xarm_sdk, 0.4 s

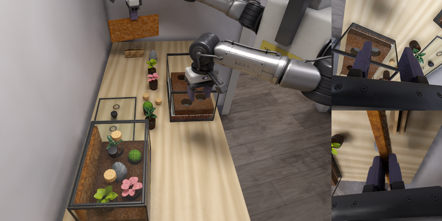R 473 -668 265, 0 -2 -100, -22 -98 2, 11. L 566 30 246, 0 0 -100, 97 -25 0, 48. Base. Camera 976 468 739, -38 -61 -70, -85 53 0
right.set_servo_cartesian([472.8, -668.5, 265.1, 178.9, -0.1, -12.7])
right.set_gripper_position(99)
left.set_servo_cartesian([566.0, 29.6, 246.4, -179.8, 0.1, 75.7])
left.set_gripper_position(432)
base.move(0.0, 0.0, 0.0)

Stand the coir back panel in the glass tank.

right.set_servo_cartesian([479.4, -573.3, 303.9, 178.5, -0.2, 3.6])
right.set_gripper_position(2)
left.set_servo_cartesian([566.2, 29.6, 246.4, -179.8, 0.1, 75.7])
base.move(0.0, 0.1, 0.0)
